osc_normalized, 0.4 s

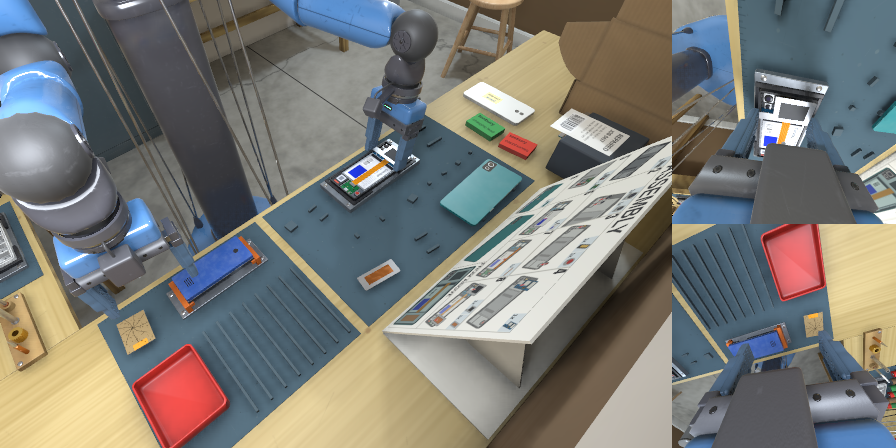R 448 -206 136, 0 0 -100, 0 -100 0, 94. L 350 257 36, 3 -20 -98, 99 13 0, 69. Base. Camera 795 -123 581, -52 30 -80, 55 83 -4

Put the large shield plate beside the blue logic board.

[0.000, 0.000, 0.000, 0.000, 0.000, 0.000, -1.00, -0.002, -0.001, 0.000, 0.000, 0.000, 0.000, -0.57, 0.000, 0.000, 0.000]
